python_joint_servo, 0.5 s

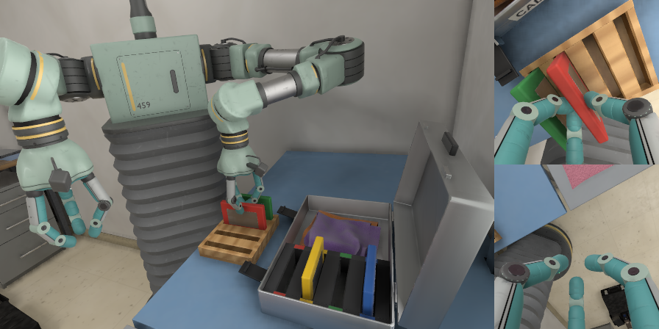R joints 105 33 -109 103 -107 91 -42, 493 -155 976, -1 0 -100, -16 -99 0, 22, tips 0 -19 146, 16 10 147, -17 9 147. L joints 86 38 -104 130 -132 95 23, 362 143 878, 0 0 -100, 74 -67 0, 8, tips 0 17 146, 6 -7 143, -6 -7 142. Torso joints 376. Base. Camera 943 16 1204, -91 23 -35, 29 95 -11
right.servo_j([1.835, 0.578, -1.911, 1.792, -1.861, 1.597, -0.730])
right.gripper.move(0.022)
right.move_thumb(0.000, -0.019, 0.146)
right.move_index(0.016, 0.010, 0.147)
right.move_middle(-0.017, 0.009, 0.147)
left.servo_j([1.507, 0.658, -1.813, 2.270, -2.302, 1.664, 0.400])
left.gripper.move(0.008)
left.move_thumb(0.000, 0.017, 0.146)
left.move_index(0.006, -0.007, 0.143)
left.move_middle(-0.006, -0.007, 0.142)
torso.move(0.376)
base.move(0.000, 0.000, 0.000)

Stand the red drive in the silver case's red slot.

right.move_thumb(0.000, -0.020, 0.147)
right.move_index(0.017, 0.010, 0.147)
right.move_middle(-0.017, 0.010, 0.147)
left.servo_j([1.596, 0.681, -1.715, 2.270, -2.194, 1.748, 0.484])
left.gripper.move(0.000)
left.move_thumb(0.000, -0.004, 0.134)
left.move_index(-0.004, 0.009, 0.133)
left.move_middle(0.003, 0.008, 0.133)
